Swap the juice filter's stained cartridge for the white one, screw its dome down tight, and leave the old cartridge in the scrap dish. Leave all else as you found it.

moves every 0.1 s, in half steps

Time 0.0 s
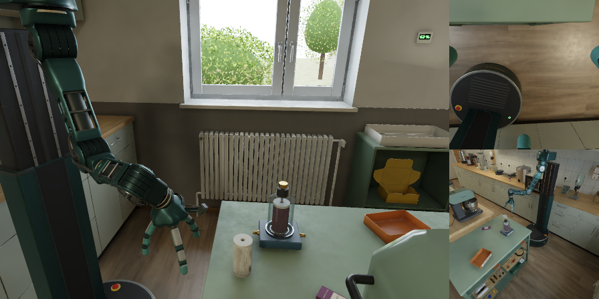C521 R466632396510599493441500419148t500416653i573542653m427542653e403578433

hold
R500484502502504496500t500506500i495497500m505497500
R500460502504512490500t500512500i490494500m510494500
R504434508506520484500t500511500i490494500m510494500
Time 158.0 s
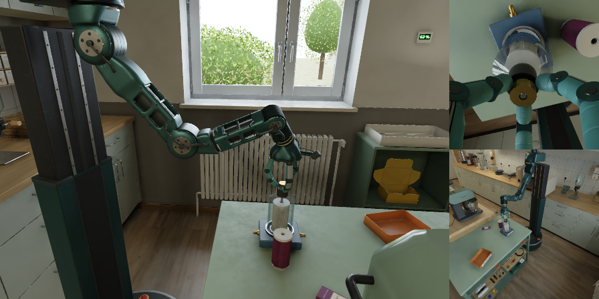C521 R547609446499600500426499432030t500477652i521512652m480511652e470569439

R502502500500380500500
R502500500500378500500
R502500500502378500500
R502500500502378500500t500500499
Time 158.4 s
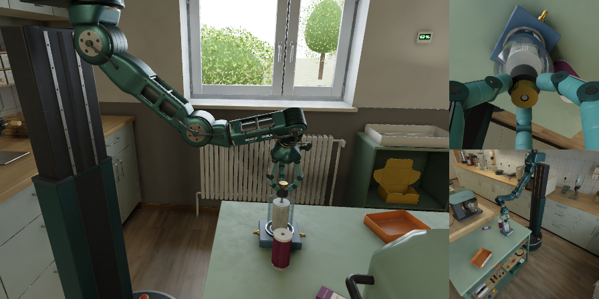C521 R548609446500600500504500400031t500476652i521512652m479512652e481558436

R500500500502388500500
R500498500500428502500
R500498500500472502500
hold
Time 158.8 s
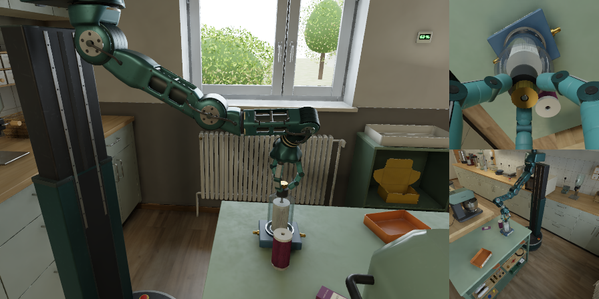C521 R548609446499600500545500411031t500476651i521512652m479512652e490546436

R498500500500500500500t500500501
Ri498499500m502499500
R500500500t500502501i496498500m504498500
Rt500504500i501500500
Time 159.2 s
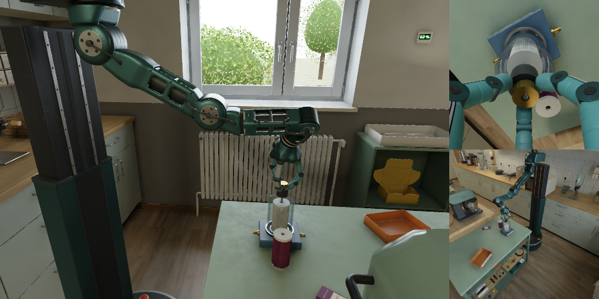C521 R548609446499600500545500411029t500477652i520512653m481511652e490546436

Rt500504500m503498500
Rt500503499i494496498m505497498
Rt500504498i491495497m507496497
R502502500500508500500t500505498i491495497m507496497
R502504500500550500500i492495497m507496497
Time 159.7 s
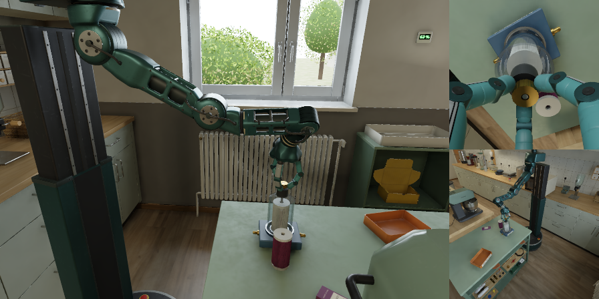C521 R548609446499600500545500411024t500480652i519511652m483510652e490546436

R500504500500596500500t500505498i491495496m508495496
R498504500500622500500t500506497m510494495
R498504500500628500500t500507497i490494496m511493495
R498504500500628498500t500508497i489494495m511493494
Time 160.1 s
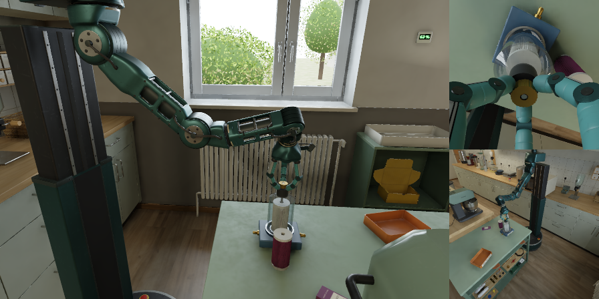C521 R548608446499600500470499405023t500480651i517510652m483510652e478561436

R498504500500628498500t500509496i488493494m513492493
R498504500500628500500t500510496i487493494m514492493
R498504500500620500500i486492493m514491492
R500504500500578498500t500511495i485492492m515491491
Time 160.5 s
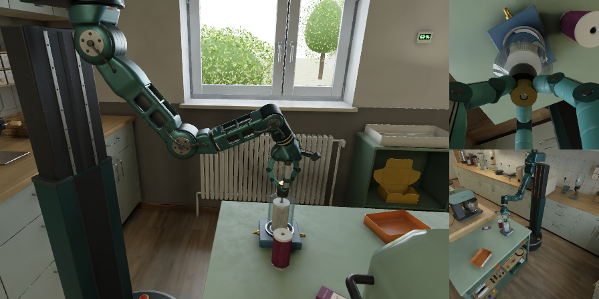C521 R548608446499600501407499462023t500480652i517510652m483510652e469570441

R500504500500532498500t500512495i484491492m516490491
Rt500513494i483490491m518489490
Rt500514494i482490490m519488489
R502500500500500500500t500515493i481489489m520487488
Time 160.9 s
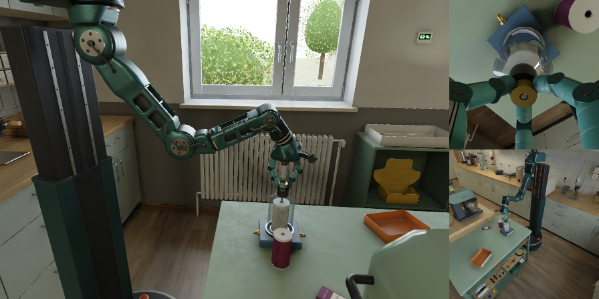C521 R548608446500600501403500475023t500480651i517510652m483510652e468570442

Ri480489489m521487487
Rt500516492i479488488m522486486
Rt500517492i478488487m523486486
Rt500515493i481489489m520487488
R500502500t500506497i492495496m509494495
R498504500500498498500t500499500i501500500m499500500
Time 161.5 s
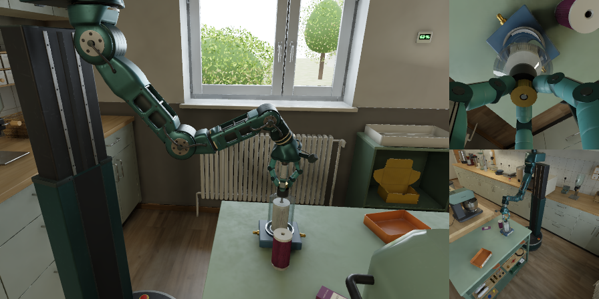C521 R548608446500600501403500475023t500480652i517510652m483510652e468570442

R498504500500494498500t500499500m499501500
R498504500500486500500t500498500i502501500m498501500
R498504500500452502500t500498500i502501500m498501500
R498504500500412502500i502501500m498501500
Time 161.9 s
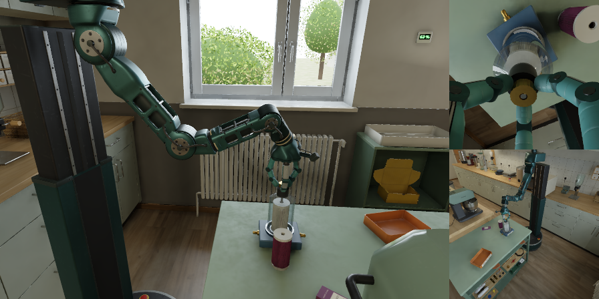C521 R548609446500600500408500460027t500477652i519511652m481511652e468570441

R500502498500388500500t500499500i502501500
R502502500502380500500
R502502500502378500500
R502500500500378500500
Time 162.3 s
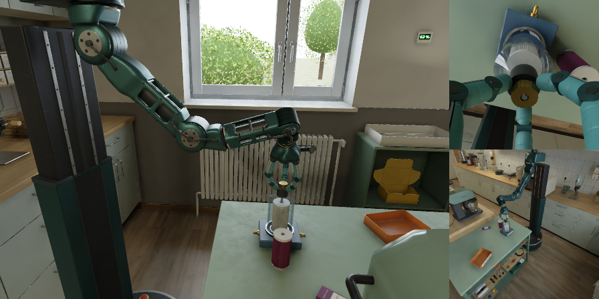C521 R548609446500600500478500402031t500476652i521512652m480512652e477562436

R502500498500380500500
R502500500500384502500i499500500
R500498500502418502500
R498498502502462502500
